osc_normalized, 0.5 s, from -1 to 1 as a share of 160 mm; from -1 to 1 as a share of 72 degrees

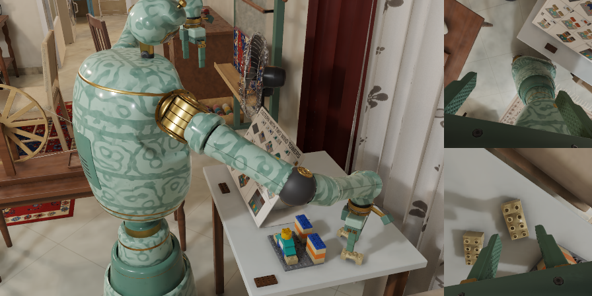R 508 -474 69, -2 0 -100, -88 -47 2, 48. L 352 225 484, 1 2 -100, 1 -100 -2, 110. Base. Camera -320 -1088 932, 45 75 -49, 85 -52 -1

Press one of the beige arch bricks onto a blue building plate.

[0.010, -0.010, -0.062, 0.001, 0.003, 0.013, 0.13, 0.000, 0.000, 0.000, 0.000, 0.000, 0.000, -1.00, 0.000, 0.000, 0.000]
